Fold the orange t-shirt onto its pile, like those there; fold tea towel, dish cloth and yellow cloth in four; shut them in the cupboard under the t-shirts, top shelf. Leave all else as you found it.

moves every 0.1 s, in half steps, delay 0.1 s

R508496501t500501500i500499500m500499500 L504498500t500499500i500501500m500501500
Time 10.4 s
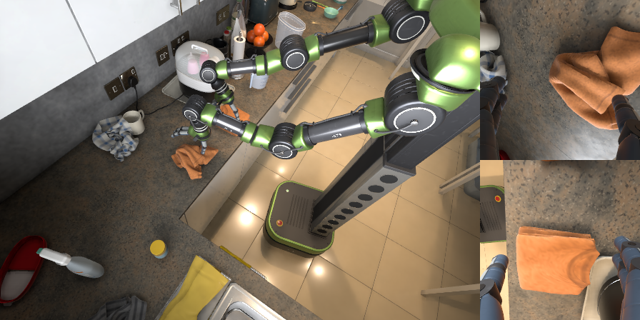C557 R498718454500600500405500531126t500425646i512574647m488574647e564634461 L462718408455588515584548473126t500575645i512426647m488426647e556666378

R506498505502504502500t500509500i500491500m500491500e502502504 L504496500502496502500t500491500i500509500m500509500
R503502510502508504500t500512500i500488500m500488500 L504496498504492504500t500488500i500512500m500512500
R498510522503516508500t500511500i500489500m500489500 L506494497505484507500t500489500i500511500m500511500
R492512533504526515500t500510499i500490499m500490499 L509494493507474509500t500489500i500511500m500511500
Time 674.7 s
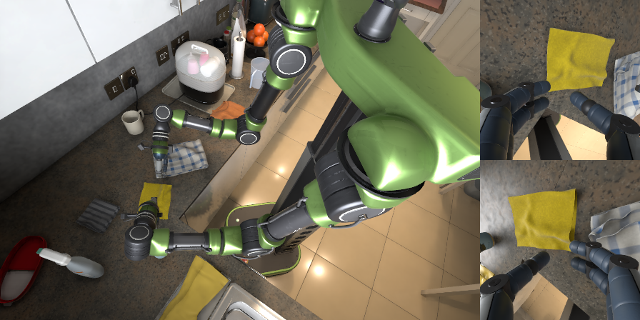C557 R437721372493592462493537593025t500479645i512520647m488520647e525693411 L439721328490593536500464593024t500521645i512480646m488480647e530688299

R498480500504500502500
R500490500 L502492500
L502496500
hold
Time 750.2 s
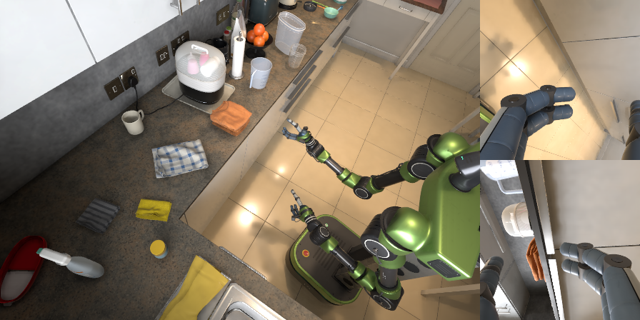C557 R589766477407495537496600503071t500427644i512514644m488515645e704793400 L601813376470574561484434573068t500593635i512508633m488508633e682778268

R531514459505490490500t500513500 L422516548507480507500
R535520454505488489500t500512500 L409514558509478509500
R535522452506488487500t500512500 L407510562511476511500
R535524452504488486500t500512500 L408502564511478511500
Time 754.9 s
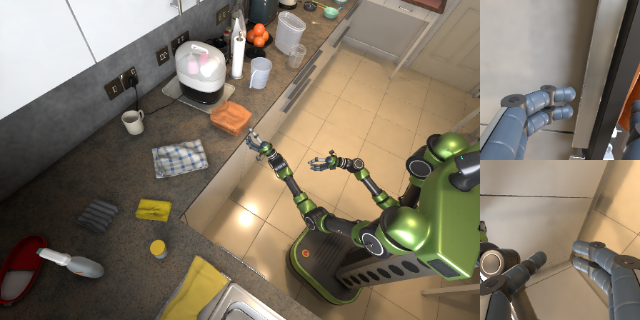C557 R632795436419557516558582498032t500475646i512524646m488523647e740788359 L532765454415503553498400502068t500593635i512508633m488508633e621782348

L489498507
L489498507
L489498505
L489498505
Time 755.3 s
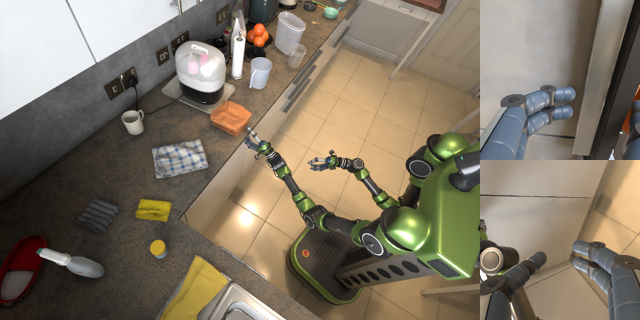C557 R632795436419557516558582498032t500475646i512524646m488523647e740788359 L530765456415503553498400502068t500593635i512508633m488508633e620780350

L489498505
L489496505
L491496505t500499501
L494492503t500498502
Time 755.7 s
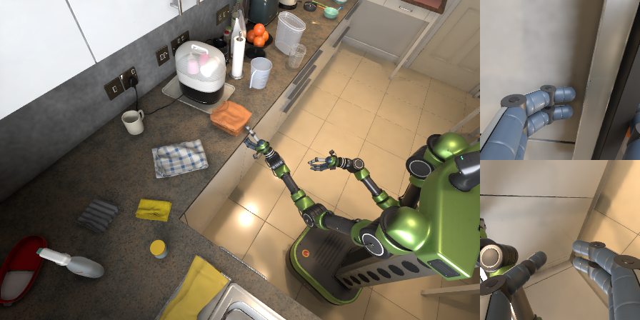C557 R632795436419557516558582498032t500475646i512524646m488523647e740788359 L528765457415503553498400502069t500594635i512508633m488508633e618779351

L496488502t500496503
L498486502t500495504
L498486500t500495504
L500484500
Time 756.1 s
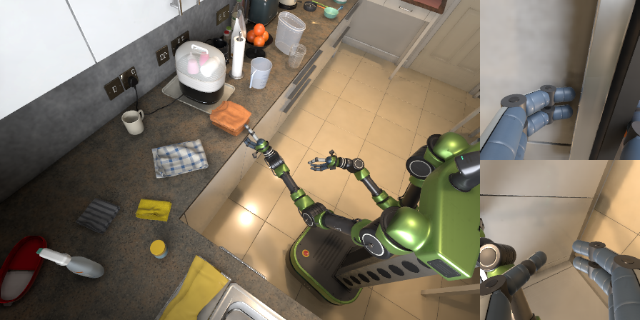C557 R632795436419557516558582498032t500475646i512524646m488523647e740788359 L528763457415503553498400502067t500593636i512508633m488508633e618778352

L500484498t500497502
L500484498t500497502
L500484498t500497502
L502486498
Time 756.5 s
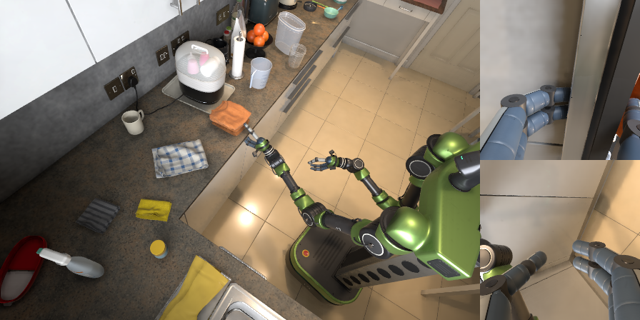C557 R632795436419557516558582498032t500475646i512524646m488523647e740788359 L527761457415503553498400502063t500589639i512508633m488508633e618778352

hold
hold
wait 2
L502498498
L504498496
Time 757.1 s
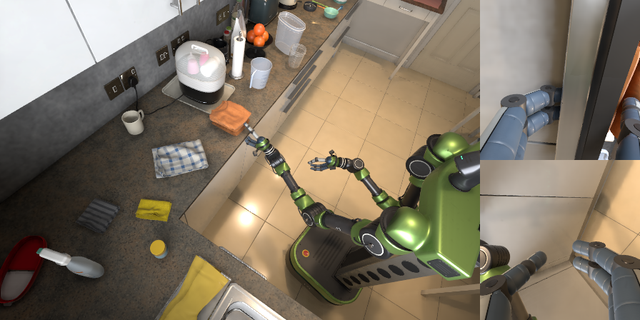C557 R632795436419557516558582498032t500475646i512524646m488523647e740788359 L527759457415503553498400502061t500586640i512508633m488508633e618778352

L509498495
L511498491
L511496491
L511498491
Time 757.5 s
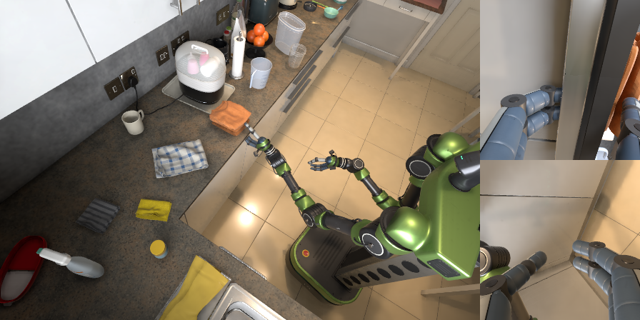C557 R632795436419557516558582498032t500475646i512524646m488523647e740788359 L529759456415503553497400502061t500586640i512508633m488508633e618779351

L513498489i500501499
L513498489m500500499
L515498488i500502498m500501498
L515498490i500503498
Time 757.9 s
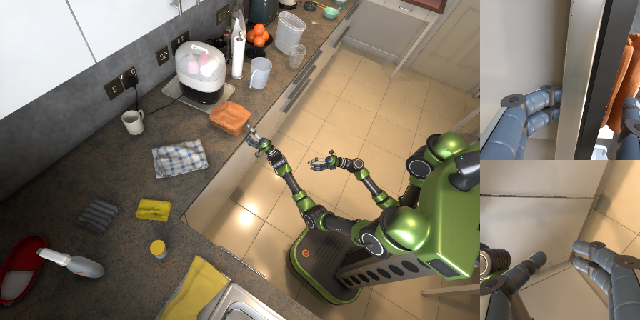C557 R632795436419557515558582498032t500475646i512524646m488523647e740788359 L530759455416503553497400502061t500586640i512508633m488508633e620780350

L515498488i500503497m500502497
L515498488500502498500i500504497
L516498486i500504496
L518496486
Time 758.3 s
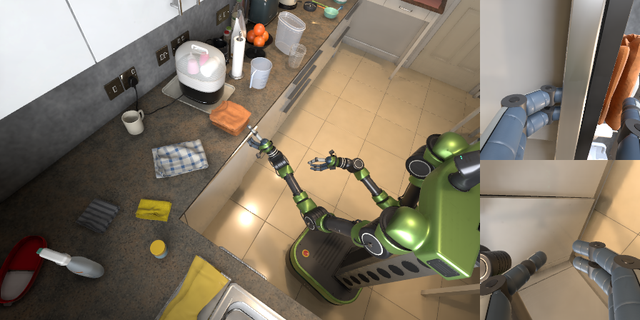C557 R632795436419557515558582498032t500475646i512524646m488523647e740788359 L532759454416504554497400502061t500586640i512508633m488508632e621782348

L515496488
L515496488
L515498488
L515496488
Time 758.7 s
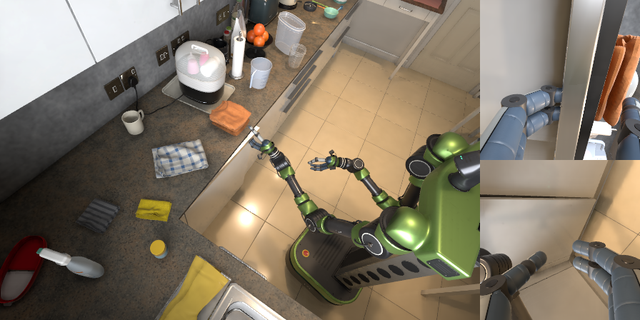C557 R632795436419557515558582498032t500475646i512524646m488523647e740788359 L534759452416504554496400502061t500586640i512509632m488508632e622783346

L515496488i500500501m500500502
L515496488i500499501m500500503
L513498489m500500504
L511498491i500501498m500501501
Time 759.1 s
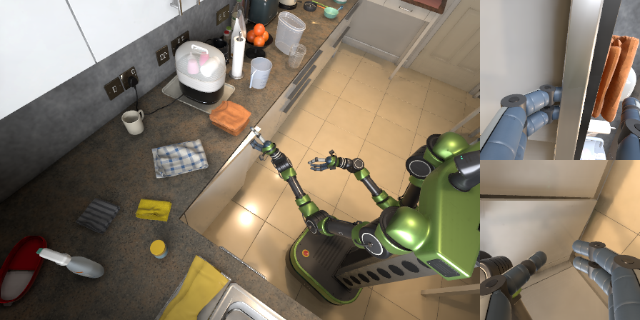C557 R632795436419557515558582498032t500475646i512524646m488523647e740788359 L536759451416504554496400502062t500586640i512507635m488507635e624784344

Li500503496m500502498
Li500506494m500503495
Li500507493m500502495
Li500508493m500501496
Lm500500497
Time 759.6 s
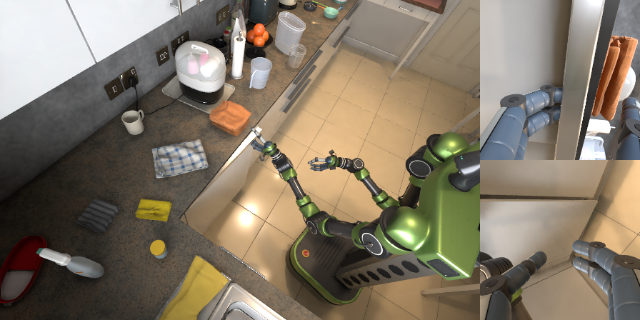C557 R632795436419557515558582498032t500475646i512524646m488523647e740788359 L537759450416504554496400502060t500586640i512509631m488510631e624785343

L506496497502502502500m500498499
L509494493i500505498m500497502
L513494489i500503500m500497505
L516494486i500502501m500499504
L520494484i500501501m500501504
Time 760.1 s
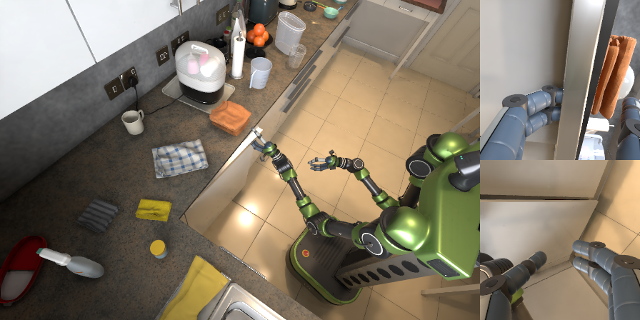C557 R632795436419557515558582498032t500475646i512524646m488523647e740788359 L538759450417503555497400502061t500586640i512509633m488507632e625785343

L524494479500502500500i500502498m500502500
L525496477i500502495m500502498
L518496482
Li500503495m500501498
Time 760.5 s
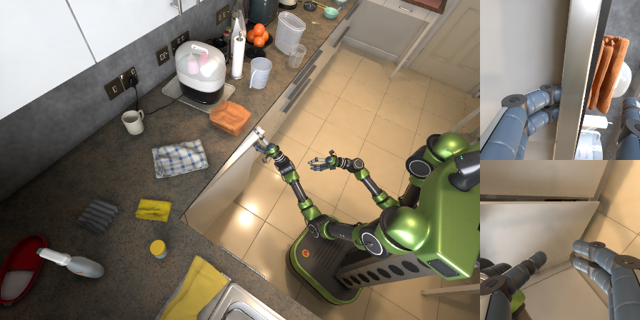C557 R632795436419557515558582498032t500475646i512524646m488523647e740788359 L541759447417504556497400502062t500586640i512507635m488508635e627787339

Li500503495
Li500502497
Li500502500
L507498495i500500504
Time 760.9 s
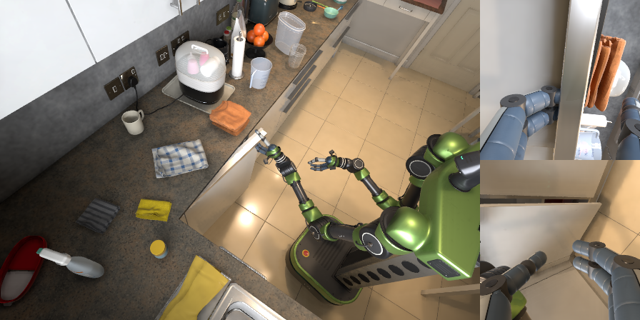C557 R632795436419557516558582498032t500475646i512524646m488523647e740788359 L542759446417503556497400502060t500586640i512510629m488509633e627788338

L511500489i500500504
L514500485i500499504
L514500483498500498500i500500502
L518498482i500501500
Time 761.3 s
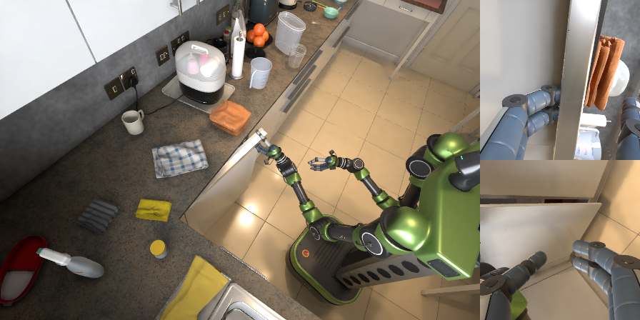C557 R632795436419557516558582498032t500475646i512524646m488523647e740788359 L543759445417503556497400502061t500586640i512508635m488509633e628788337

L520498480i500501497
L527498475500502500500i500500496m500499501
L532498467i500499496m500499500
L537498460500504500500i500499496
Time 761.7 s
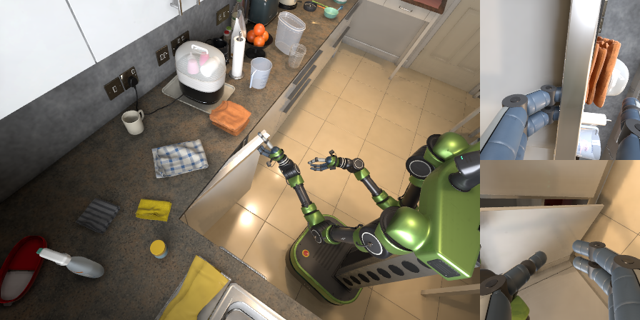C557 R632795436419557515558582498032t500475646i512524646m488523647e740788359 L547759442417505556496400503061t500586640i512508634m488509633e630790333

L539498454i500500497
L542500448i500502499m500501500
L546498445500502498500i500503502
L547498439498504498500i500502503
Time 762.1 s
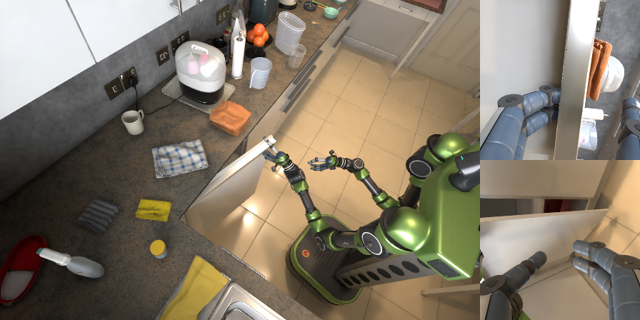C557 R632795436419557515558582498032t500475646i512524646m488523647e740788359 L553759434418505558496400503061t500586640i512507630m488508633e635792325

L547498435498508498500
L548500431498510500500i500500502
L546498429500510500500i500500501
L542498428500510500500i500500499
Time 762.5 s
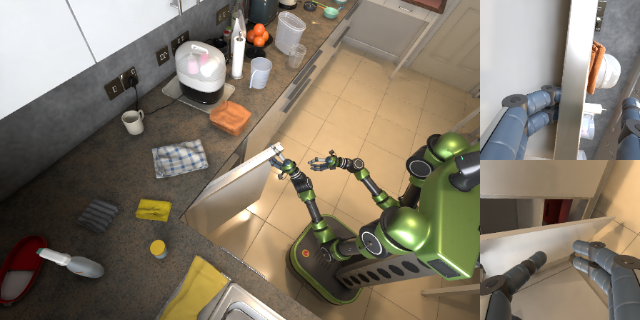C557 R632795436419557515558582498032t500475646i512524646m488523647e740788359 L562759423421507561495400504061t500586640i512508634m488509633e641795312

L538498432500510500500
L533498435498510500500i500500497
L531498441498510498500i500500499
L526500447500508498500
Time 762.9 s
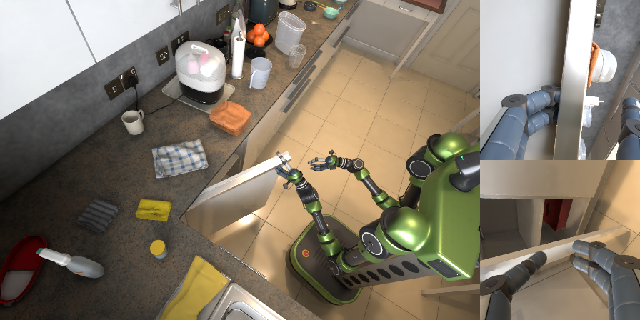C557 R632795436419557515558582498032t500475646i512524646m488523647e740788359 L569759411425507566495400505060t500586640i512509633m488509633e647794298

L523500454500508500500
L517500460500508500500m500499500
L514498467
L511500473500504500500
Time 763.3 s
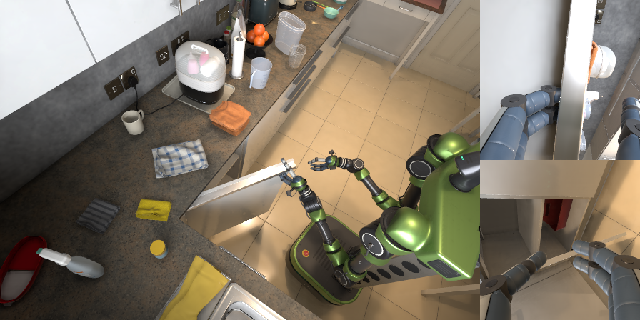C557 R632795436419557516558582498032t500475646i512524646m488523647e740788359 L573759402429508570494400506061t500586640i512508632m488509633e653793288

L508498481500504500500
L506500485
L505498489
L503500492500502500500
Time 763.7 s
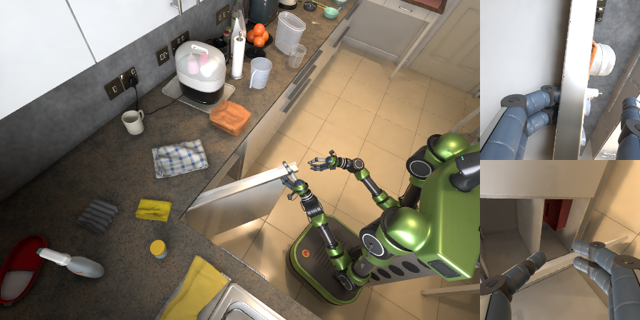C557 R632795436419557516558582498032t500475646i512524646m488523647e740788359 L575759398431509572494400506061t500586640i512508632m488508633e656792284

hold
L500500498
hold
hold
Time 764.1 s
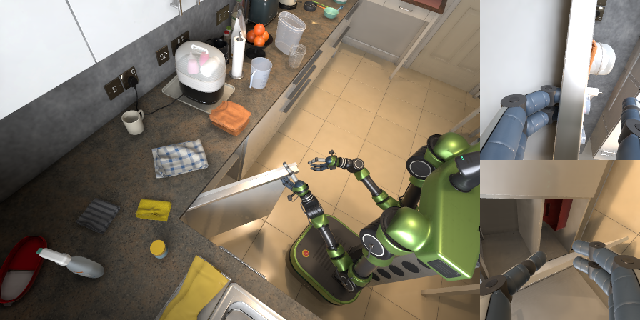C557 R632795436419557516558582498032t500475646i512524646m488523647e740788359 L575759398431509572494400506061t500586640i512508632m488508633e657791284

L502504500
L502510500
L500520502
L500526500
L502526496
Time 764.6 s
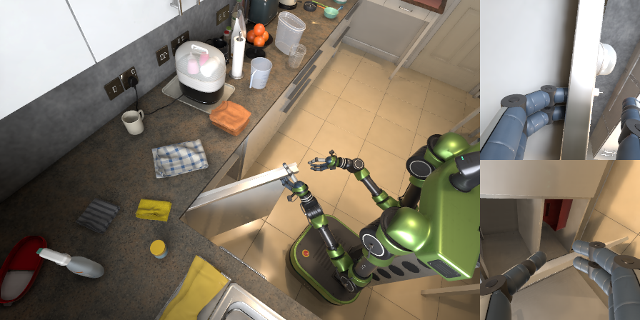C557 R632795436419557516558582498032t500475646i512524646m488523647e740788359 L575761398431509572494400506061t500586640i512508632m488508633e657791283

L507522493500498500500
L512514485
L516506480
L519502474
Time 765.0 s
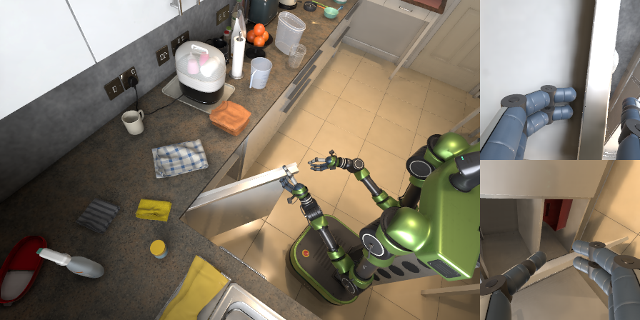C557 R632795436419557516558582498032t500475646i512524646m488523647e740788359 L576765396431509572494400506061t500586640i512508632m488508633e658791281

L519500472498500498500
L519502472
L519502472
L517502478
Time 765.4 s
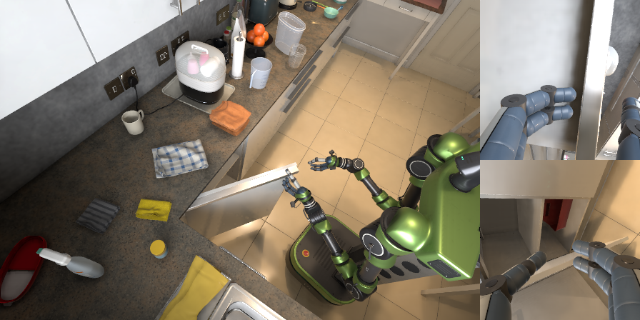C557 R632795436419557516558582498032t500475646i512524646m488523647e740788359 L580766391431510571493401507061t500586640i512508632m488508633e660788276

L512500483
L507500491
hold
hold
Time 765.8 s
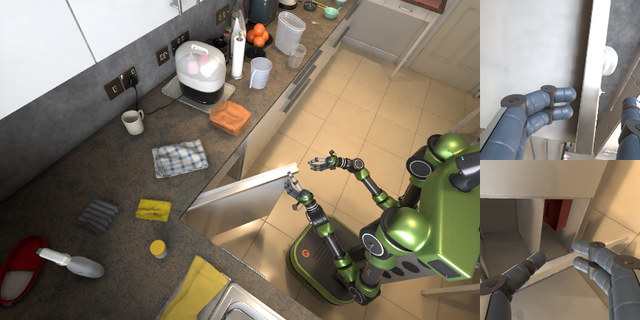C557 R632795436419557516558582498032t500475646i512524646m488523647e740788359 L582766389431510571493401507061t500586640i512508632m488508633e662787272

hold
hold
hold
L502500502
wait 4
R500496500 L500496500
R500488500e500488500 L500488500e502488500
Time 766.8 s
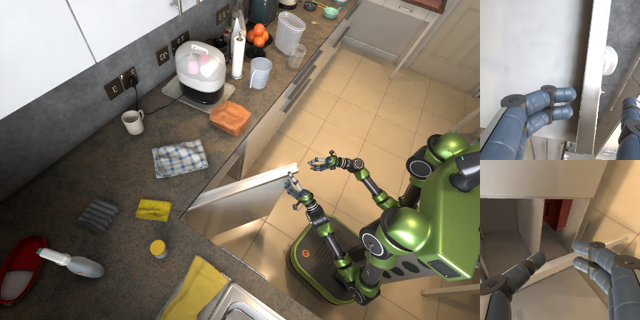C557 R632795436419557516558582498032t500475646i512524646m488523647e740788359 L582766389431510571493401507061t500586640i512508632m488508633e662787272

R500478500e500478500 L500478500e502478500
R502468500e500466500 L502468498e502466498
R502462498e500460500 L502462498e502460498
R500452498e500454500 L502452500e500454500
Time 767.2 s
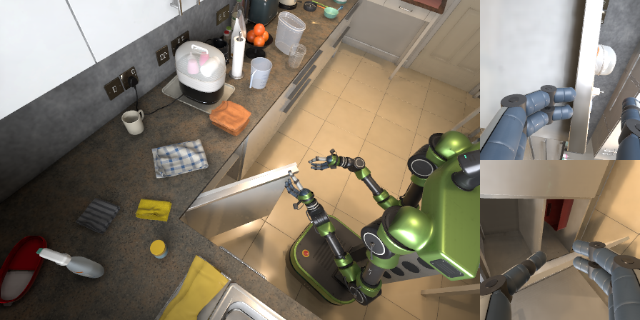C557 R632791436419557516558582498032t500475646i512524646m488523647e740785359 L582763389431510571493401507061t500586640i512508632m488508633e662784272

R500444498e500450500 L500444500e500450502
R500436500e498450502 L500436500e500450502
R500442500e498450502 L500442500e502450500
R500444500e500450500 L500444500e500450500
